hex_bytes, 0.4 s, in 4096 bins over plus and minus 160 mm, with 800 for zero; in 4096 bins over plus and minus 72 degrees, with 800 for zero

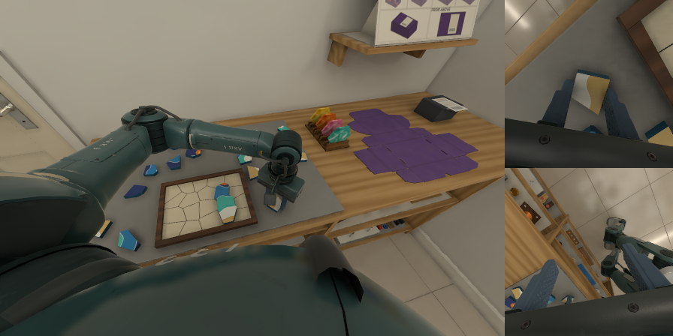R 418 147 74, 0 100 -1, -6 -1 -100, 80. L 71 453 273, 0 100 -1, -80 0 60, 38. Base. Head 19 48. Camera 484, 0 74 67, 100 0 0

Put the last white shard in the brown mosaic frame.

80080080080080080045D81E80C6C18008007ABB9E800800800800800
